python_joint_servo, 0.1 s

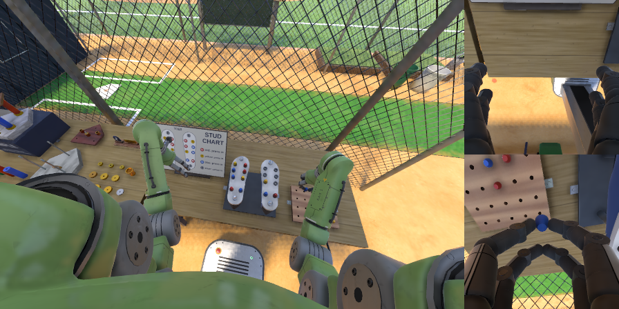R joints 14 -8 29 97 126 140 30, 462 -293 216, 14 -3 -99, 15 99 -1, 12, tips 19 -13 147, 18 15 147, -18 7 146, -18 -5 147. L joints 26 -31 78 69 68 -157 132, 397 351 286, 0 0 -100, 0 -100 0, 126, tips 18 74 147, 18 -74 147, -18 -74 147, -18 74 147. Torso joints 822. Base. Camera 103 13 917, 56 10 -82, 18 -98 0
right.servo_j([0.250, -0.147, 0.512, 1.685, 2.204, 2.450, 0.532])
right.gripper.move(0.012)
right.move_thumb(0.019, -0.013, 0.147)
right.move_index(0.018, 0.015, 0.147)
right.move_middle(-0.018, 0.007, 0.146)
right.move_ring(-0.018, -0.005, 0.147)
left.servo_j([0.451, -0.544, 1.365, 1.207, 1.182, -2.740, 2.302])
left.gripper.move(0.126)
left.move_thumb(0.018, 0.074, 0.147)
left.move_index(0.018, -0.074, 0.147)
left.move_middle(-0.018, -0.074, 0.147)
left.move_ring(-0.018, 0.074, 0.147)
torso.move(0.822)
base.move(0.000, 0.000, 0.000)

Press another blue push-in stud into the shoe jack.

right.servo_j([0.107, -0.160, 0.581, 1.683, 2.092, 2.576, 0.571])
right.gripper.move(0.000)
right.move_thumb(0.019, -0.008, 0.145)
right.move_index(0.018, 0.007, 0.145)
right.move_middle(-0.018, 0.002, 0.144)
right.move_ring(-0.018, 0.000, 0.144)
